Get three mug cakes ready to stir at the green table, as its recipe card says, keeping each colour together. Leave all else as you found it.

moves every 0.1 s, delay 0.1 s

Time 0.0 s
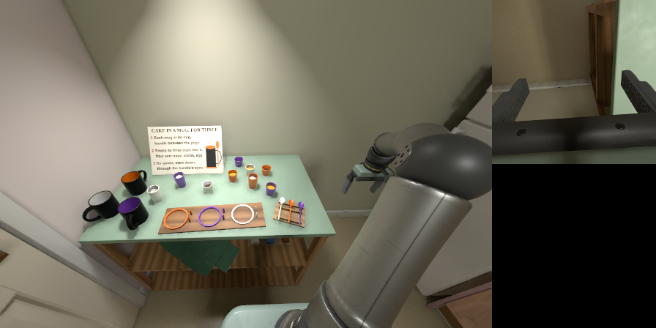C539 R619631368500600500400500497110e573539298

hold
B500500504
B500500514
B500500528
B500500541
B500500552
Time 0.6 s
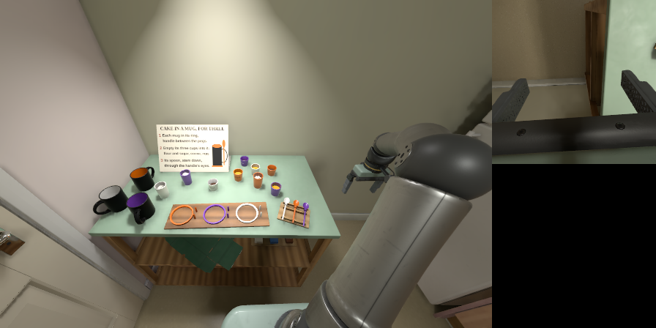C539 R619631368500600500400500497110e573539297

B500500561
B500500568
B500500572
B500500573
B500500572
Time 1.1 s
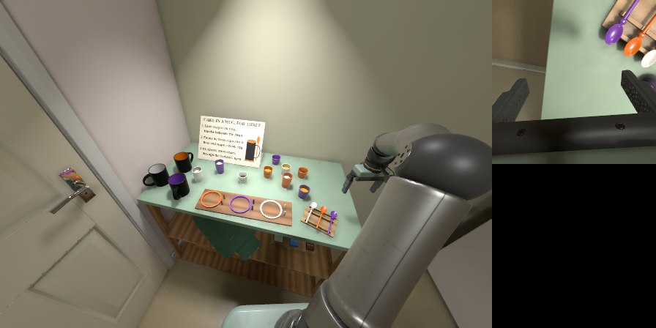C539 R619631368500600500400500497110e574539297

B500500568
B500500561
B500500551
B500500540
B500500528
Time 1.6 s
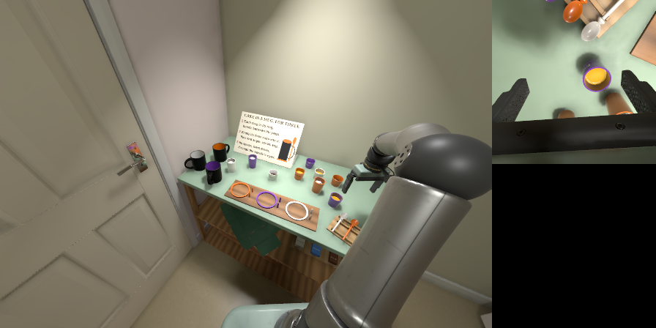C539 R619631368500600500400500497110e573539297

B500500514
hold
hold
hold
hold
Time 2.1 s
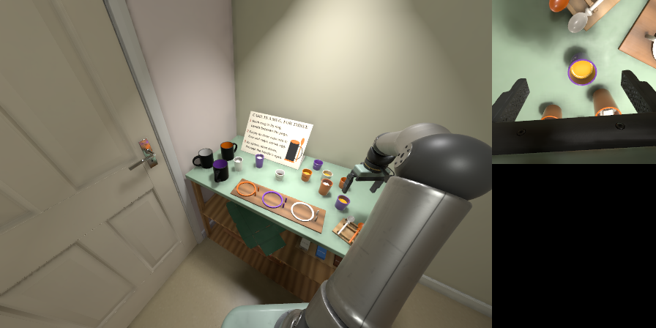C539 R619631368500600500400500497110e573539298

R499500500
R492500503
R483501507501501500500
R469502512503502500500
R456502516504502500500
R449502519504502500500
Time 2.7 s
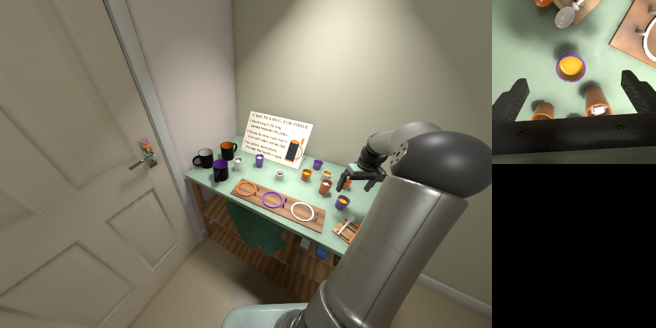C539 R611632371500600502400500498110e569538297

R449502519503502500500
R449502519503502500500
R448502519504502500500
R448502519504502500500
R448502519504502500500
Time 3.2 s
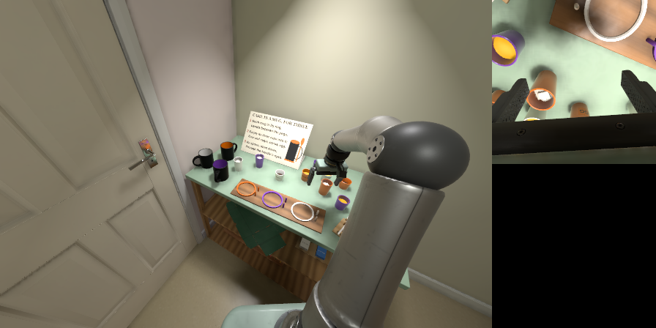C539 R583633381501600509400500502110e559535298

R448503520504502500500
R449502520504502500500
R449502519504502500500
R448502519504503500500
R449502520504503500500
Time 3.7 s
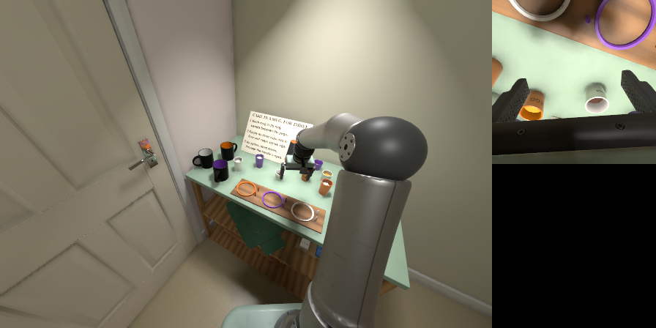C539 R554634392502599516400501506110e549535302

R449502520504502500500
R449503519504502500500
R448502519504502500500
R449502519504502500500
R449502520504502500500
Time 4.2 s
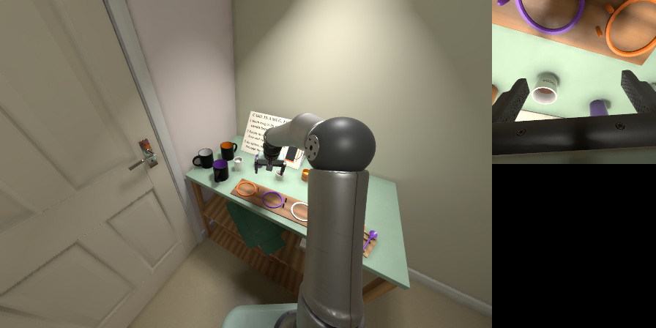C539 R526635403503597523401500511110e537538309

R448503519504502500500
R448502519504502499500
R449502519505502499500e475516515
R449502520505502500500
R450502519504502500500
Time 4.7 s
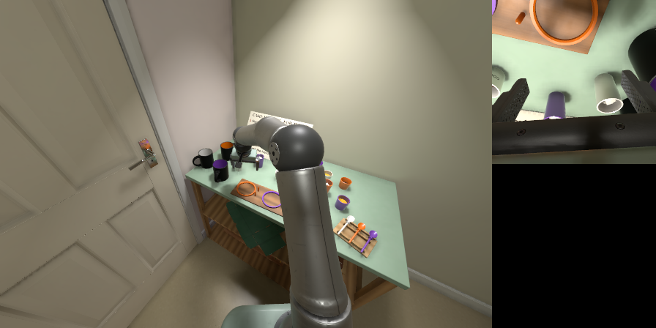C539 R497636413505595530401501515110e523545317

R449502519504502499500
R450502519504502499500
R454502518504502500500
R465502513503502500500
R477501508
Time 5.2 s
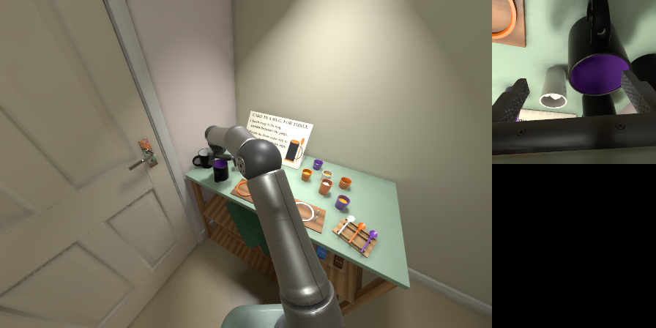C539 R470637423507593537402500519110e507559325

R489500504501500500500
hold
hold
hold
R502507504
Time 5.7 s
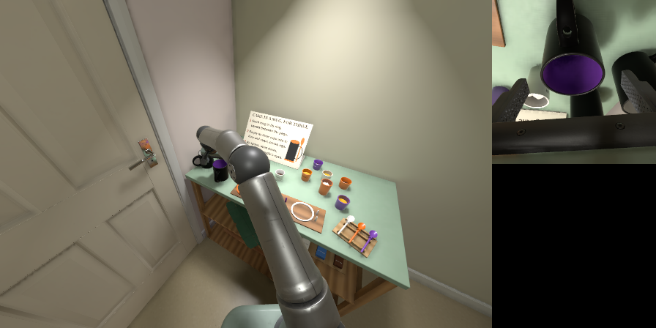C539 R463638425508592538402500520110e503563327

R503516507
R503527510
R503532511501500500500
R503526509
R501515504
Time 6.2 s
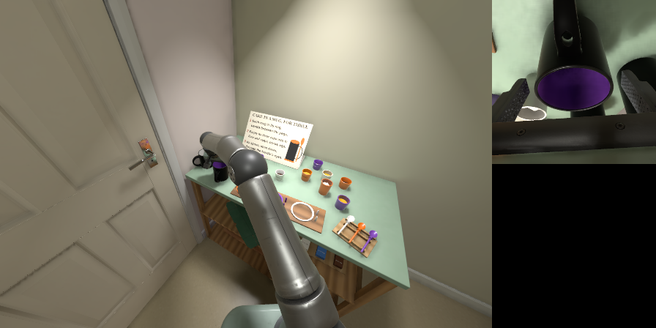C539 R465648429508592538402500520110e502569331

R500506501
R500502500
hold
R500500500500500500460
R500500500500500500460
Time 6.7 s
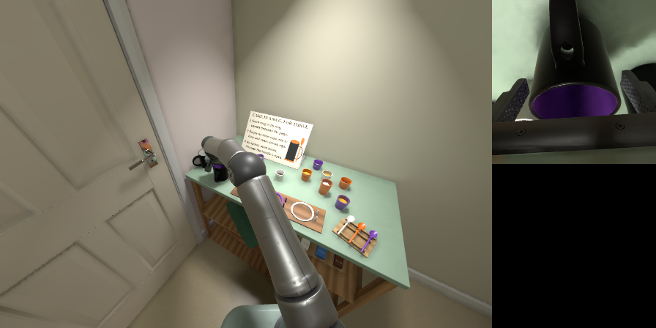C539 R465652431508592539402500520110e501571332

R500500500500500500460
R500500500500500500490
R500499500500500500490
R500493500500499500490
R502485499499497500500
R508477494500492500500
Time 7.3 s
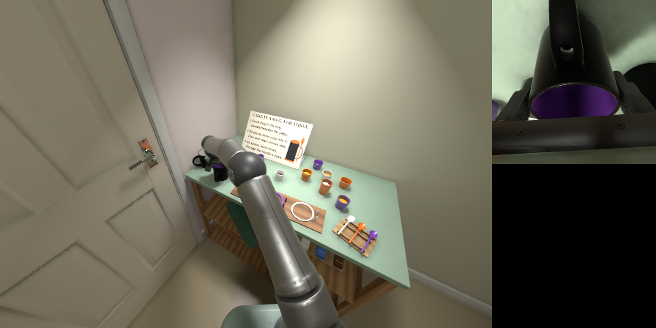C539 R465651430508592539402500519086e502571332

R514473489500486500500
R523476484500483500500
R529482481499482500500
R534488477499482500500
R536490475500483500500
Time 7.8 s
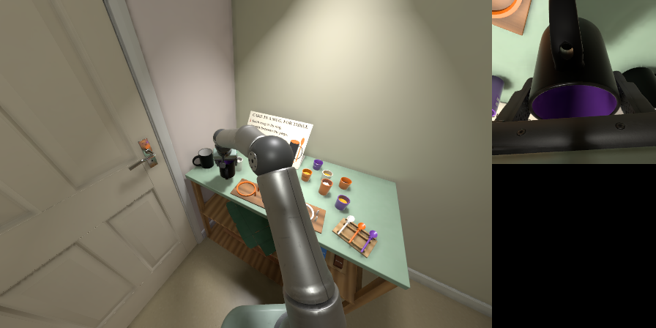C539 R476640423497592539400500491086e515556325

R539492474500483500500
R540494473499482500500
R541495473499482500500
R541495472500482500500
R541495472500482500500e543488480
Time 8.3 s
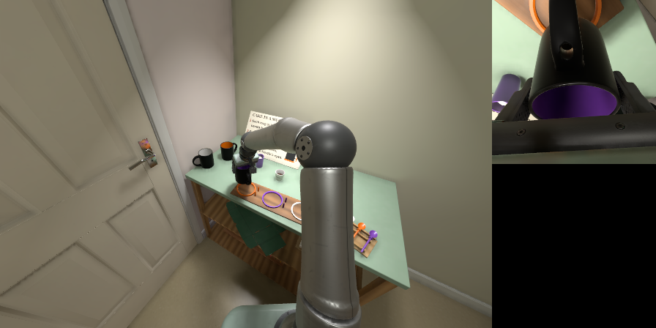C539 R498636408484592536409500458086e537542314

R541496473499482500500
R540497474499482500500
R539498474500482500500
R537501475500482500500
R534505476499482500500
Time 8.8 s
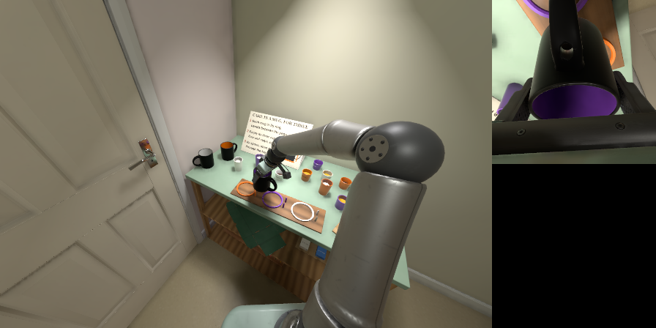C539 R520635394473592528429501430086e558537303

R529511480499483500500
R522515484500484500500
R513516491500489500500
R505514496500494500500
R501508499
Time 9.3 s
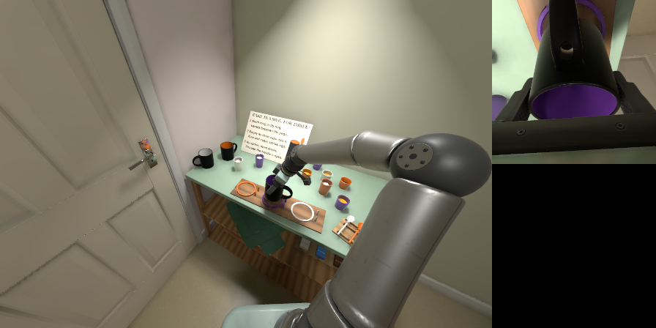C539 R532643385466592520450500413086e572540299

hold
hold
hold
R500504501
R499510500
R499512500
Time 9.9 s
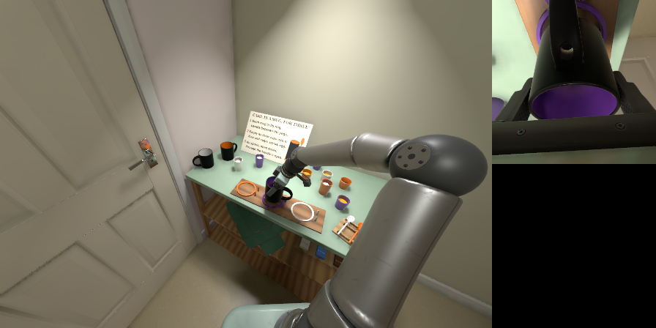C539 R532645385466592519451500413086e574542301

R500511499
R501508500
R501504500
hold
hold
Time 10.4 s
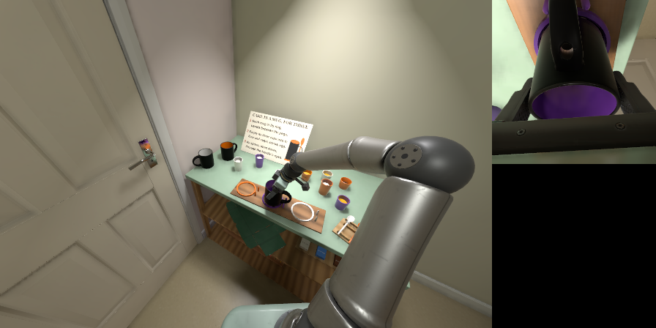C539 R532650385466592519451500413086e575544304

hold
R500500500499499500518
hold
R500500500500500500500
hold
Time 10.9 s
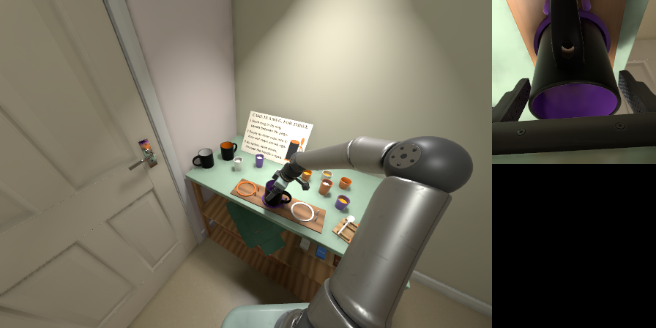C539 R532650385466592518452500412104e575544304

R501496499
R503489498
R505476497500501501500
R508462496501504502500
R503457503503507503506
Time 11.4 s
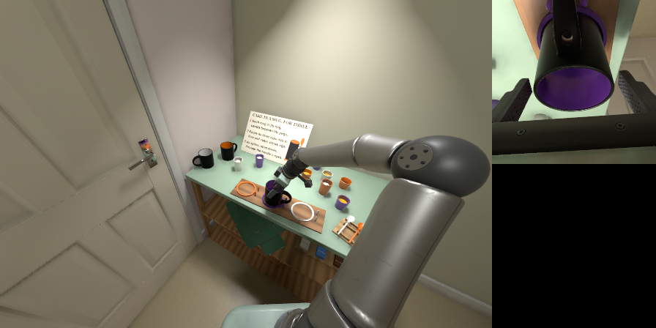C539 R534643384465592519450500413104e574542300

R490463517504511506500
R478477531504513507500
R470490539505513507500
R466499544506512506500
R467503545506512505500
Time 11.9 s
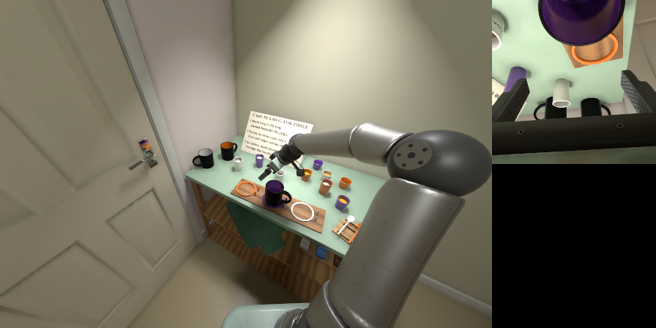C539 R524629398461586535433500426110e569538298

R466504545505512505500
R466504545506512505500
R467505545507512504500
R467505545506512504500
R467504545506512504500
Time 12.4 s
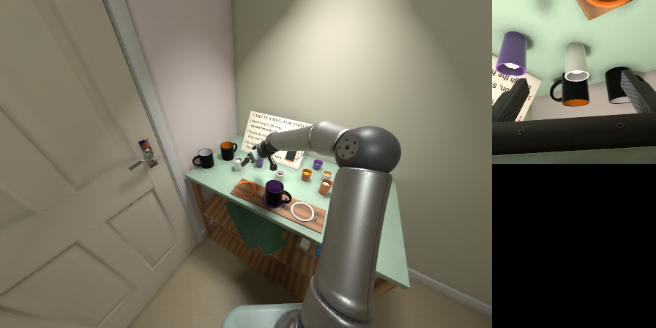C539 R506631423464578552418500443110e557545315

R468505545507512503500
R468505545508512503500
R468505545507512503500
R469504545507512502500
R468504544508511502500
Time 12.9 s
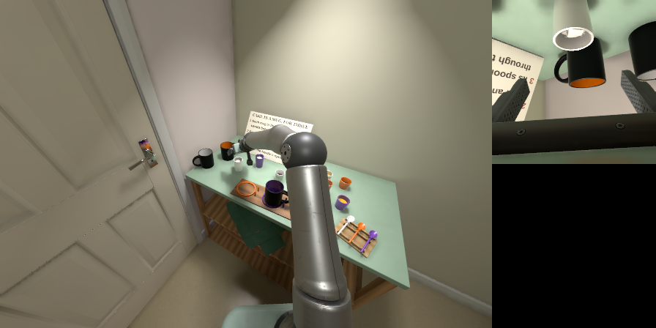C539 R488633447472569567407499462110e534555328

R468504544508511502500
R471504543507512502500
R473503536507510501500
R481502525505507500500
R490501514503504500500
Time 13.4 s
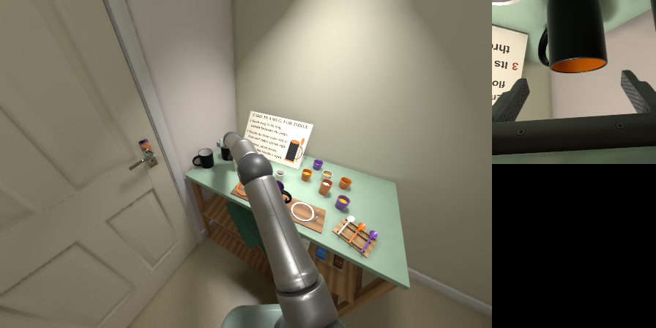C539 R472635469484559579402499481110e507576337

hold
hold
hold
hold
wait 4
R500505504502500500500
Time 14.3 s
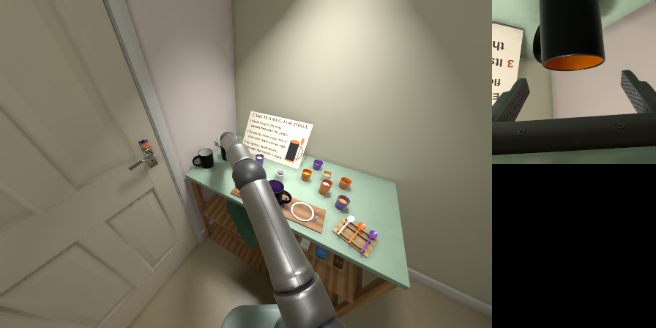C539 R470635471486557581401500483110e503582339

R499510508504500500500
R498517513505500501500
R497520516505499501500
R498518514
R499511508501500500500
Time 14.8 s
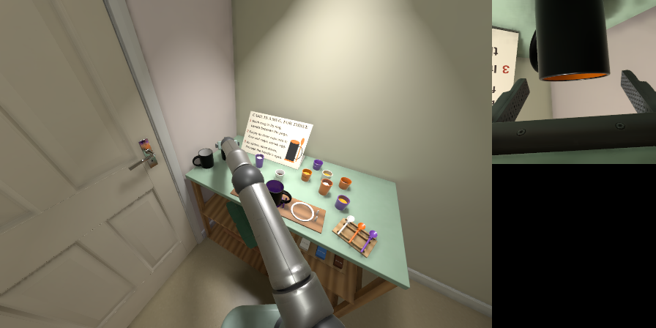C539 R470642476485552584402500483110e502592342

R499504503
hold
hold
R500500500500500500460
R500500500500500500460
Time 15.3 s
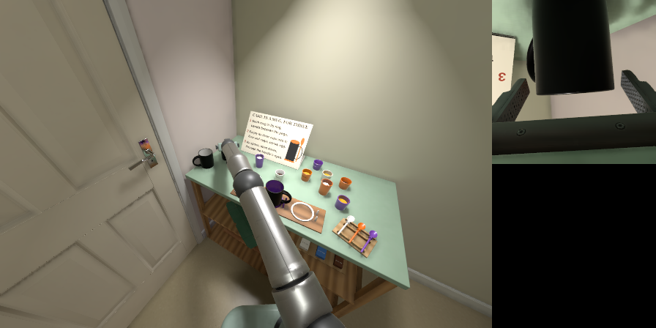C539 R469645478485551585402500483110e502597344

R500500500500500500460
R500500500500500500490
R500498500500500500490
R501491500500502500490
R502481499500505500500
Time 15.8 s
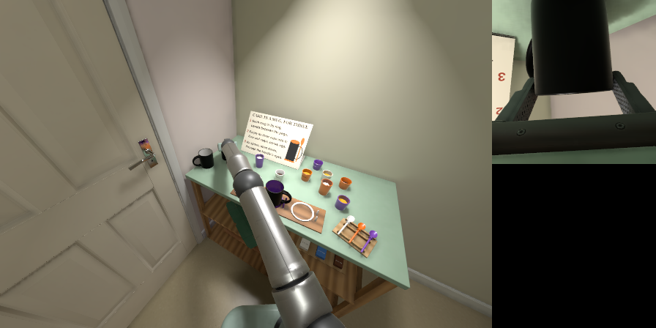C539 R469645478486552584401500483085e503597343

R503467496500510500500
R505458491500515500500
R508458484501517500500
R512463478501519500500
R515471471501520500500
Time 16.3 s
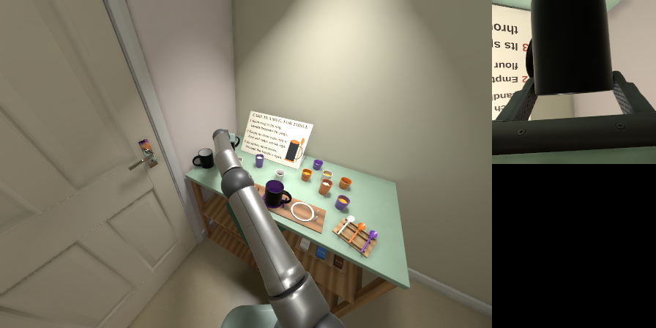C539 R473627473506552585400500507085e494590338

R516477464501519500500
R519484457500519500500
R522490452500520500500
R523495448501520500500
R523498446500519500500
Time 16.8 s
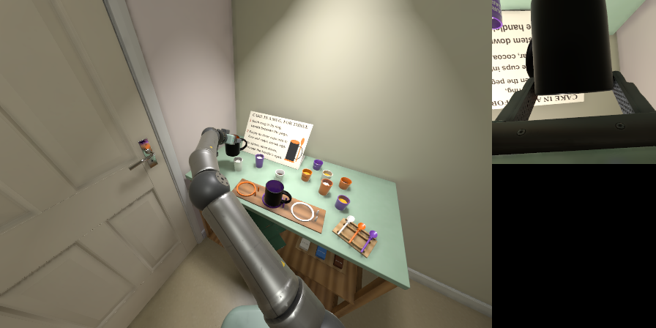C539 R483618451536552578409500542085e478577319

R524500444500519499500
R523501444500519499500
R521504446500519499500
R522508449500520500500
R520513453500520500500
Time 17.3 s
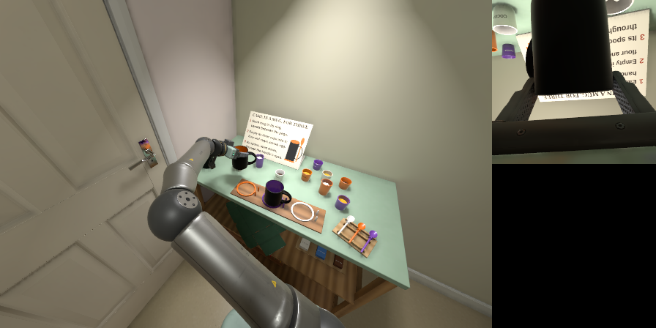C539 R495619422561552561429500571085e466571299

R517519458500520499500
R513526466500519499500
R509531475500518500500
R507529485499513500500
R503522494499507499500
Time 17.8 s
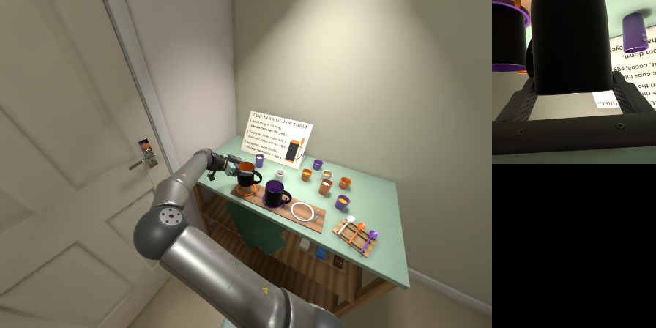C539 R502632404578552536458500591085e459579294

R501511498500503499500
hold
hold
hold
hold
hold
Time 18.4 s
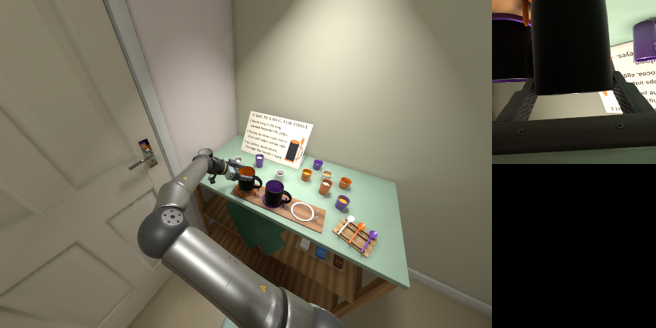C539 R503636403579551533462500592085e458583296

hold
R499499500
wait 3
R500505499
R501510499
R500512500
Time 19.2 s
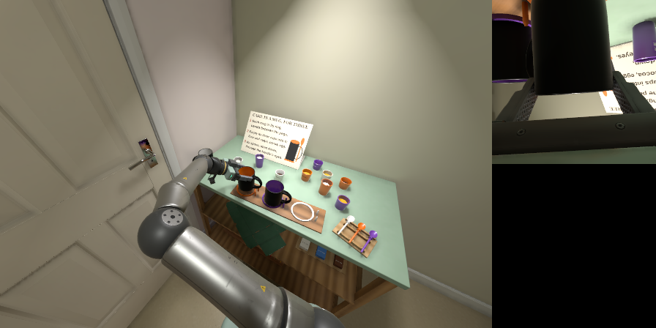C539 R503637403579551533462500592085e458583296

R500511500
R500509500
R500505500
hold
hold
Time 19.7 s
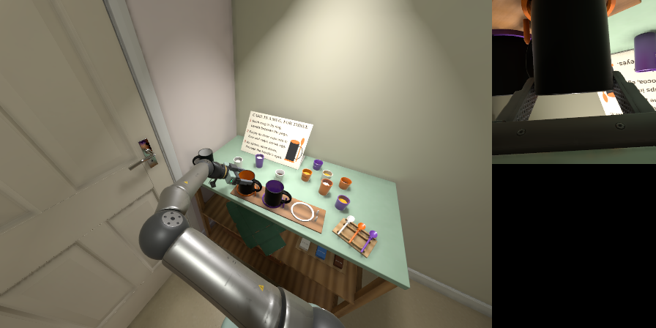C539 R503643403579551533462500592085e457586297

hold
R500500499500500500519
hold
R500500500
hold
R497497499
